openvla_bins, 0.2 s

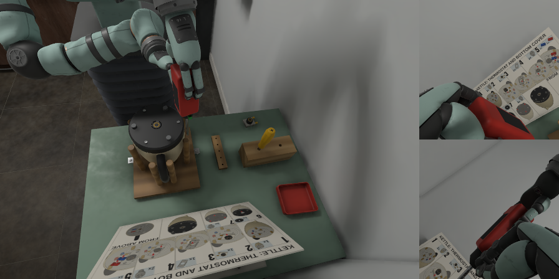R -66 -98 459, 27 92 27, 35 17 -92, 0, tips 12 33 104, 18 40 105, 4 40 105. L -46 -102 373, -7 50 86, -44 -79 42, 36, tips 12 -15 104, 17 -63 105, 3 -63 105. Base. Camera 693, 8 -49 -87

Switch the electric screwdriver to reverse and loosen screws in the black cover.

131 133 125 128 128 128 0 128 128 128 128 128 128 128 128 128 128 128 128 128 128 128 67 128 128 128 128 128 128 128 128 128 128 128 128
